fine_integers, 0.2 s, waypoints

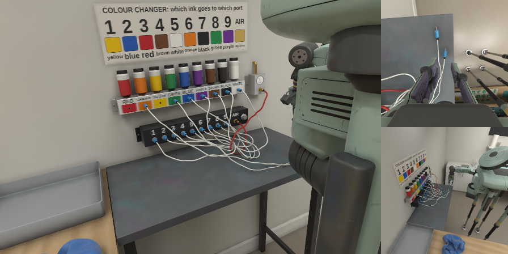R 495 -254 127, -1 -13 -99, -100 7 0, 30. Base. Camera -10 360 416, 88 -35 -33, -40 -91 -8
49484,-25413,12684,20786,-22210,1357,2985,0,0,0

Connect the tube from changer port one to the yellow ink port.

49483,-25412,8184,19464,-23318,1269,2986,-3,-1,-1
